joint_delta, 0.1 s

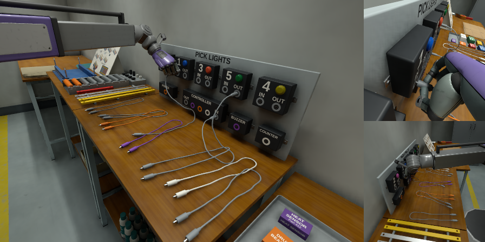R joints -22 90 288 -45 -86 126, 859 173 173, 45 -3 -89, -6 -100 1, 0, tips 17 37 104, 19 57 102, 7 33 70, -8 29 64, -17 31 56. Torso joints 693. Base. Camera 287 -509 390, 61 65 -46, 75 -66 6

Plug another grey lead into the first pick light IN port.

R503500509500503498500t506525480i505479482m500500500r500500499l501500501 B500500500
